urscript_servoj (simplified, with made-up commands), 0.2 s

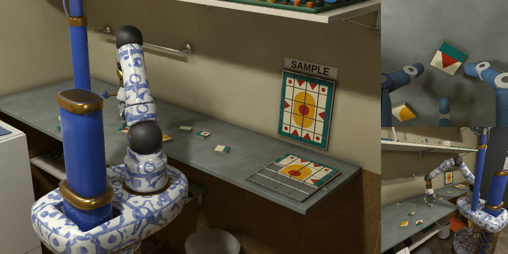R joints -66 31 -8 94 3 56 31, 304 423 53, 1 -2 -100, 89 45 0, 67, tips 0 -42 147, 36 21 146, -36 21 146. Torso joints 513. Base. Camera -816 -1154 838, 63 67 -39, 73 -68 1
servoj([-1.1544, 0.5432, -0.1327, 1.6334, 0.0604, 0.9819, 0.5398])
rq_move(134)
set_thumb([0.000, -0.042, 0.147])
set_index([0.036, 0.021, 0.146])
set_middle([-0.036, 0.021, 0.146])
set_torso([0.513])
set_base([0.000, 0.000, 0.0000])

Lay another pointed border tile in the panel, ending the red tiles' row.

servoj([-1.1752, 0.5634, -0.1210, 1.6095, 0.0658, 0.9831, 0.5609])
